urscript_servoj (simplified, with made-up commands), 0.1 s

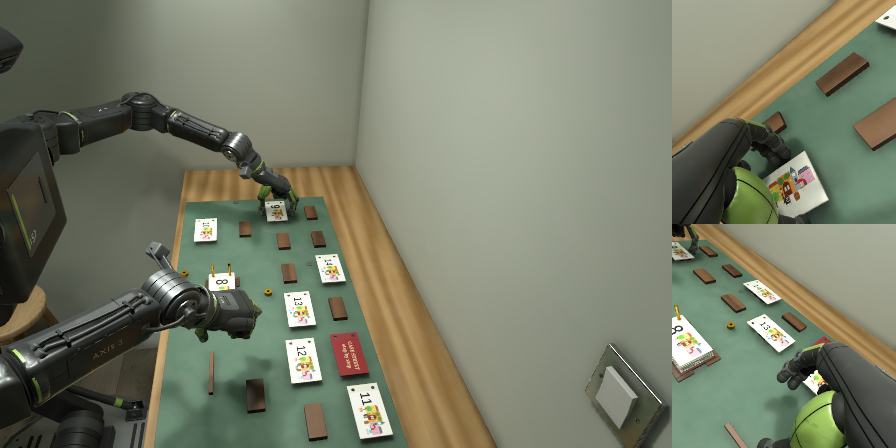R joints 101 74 -103 116 98 -45 20, 440 -221 949, -14 31 -94, 91 42 0, 60, tips 15 10 124, 24 84 125, 7 85 125, -10 41 66, -21 39 60. L joints 82 58 -94 90 62 -50 43, 583 327 857, 0 0 -100, -100 0 0, 60, tips 15 -9 124, 23 -84 125, 6 -85 126, -10 -40 66, -22 -40 59. Torso joints 374. Base. Camera 482 -882 1587, 19 82 -53, 98 -19 6
right: servoj([1.7600, 1.2878, -1.8029, 2.0255, 1.7161, -0.7866, 0.3549])
right: rq_move(97)
right: set_thumb([0.015, 0.010, 0.124])
right: set_index([0.024, 0.084, 0.125])
right: set_middle([0.007, 0.085, 0.125])
right: set_ring([-0.010, 0.041, 0.066])
right: set_little([-0.021, 0.039, 0.060])
left: servoj([1.4358, 1.0156, -1.6323, 1.5644, 1.0744, -0.8709, 0.7445])
left: rq_move(95)
left: set_thumb([0.015, -0.009, 0.124])
left: set_index([0.023, -0.084, 0.125])
left: set_middle([0.006, -0.085, 0.126])
left: set_ring([-0.010, -0.040, 0.066])
left: set_little([-0.022, -0.040, 0.059])
set_torso([0.374])
set_base([0.000, 0.000, 0.0000])

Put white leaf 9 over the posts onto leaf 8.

right: rq_move(95)
right: set_index([0.024, 0.083, 0.125])
right: set_middle([0.006, 0.084, 0.125])
right: set_ring([-0.010, 0.041, 0.065])
right: set_little([-0.022, 0.039, 0.060])
left: rq_move(137)
left: set_thumb([0.015, -0.022, 0.124])
left: set_index([0.023, -0.072, 0.125])
left: set_middle([0.006, -0.073, 0.126])
left: set_little([-0.021, -0.040, 0.059])
set_base([0.000, 0.000, 0.0001])
